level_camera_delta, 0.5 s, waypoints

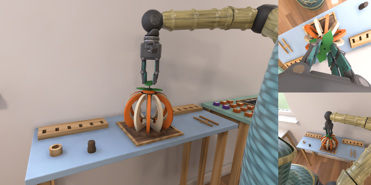R 49 116 716, 0 100 0, -97 0 22, 31. Camera 348, 1 24 97, 100 -3 0

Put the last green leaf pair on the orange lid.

R499513499499500499469
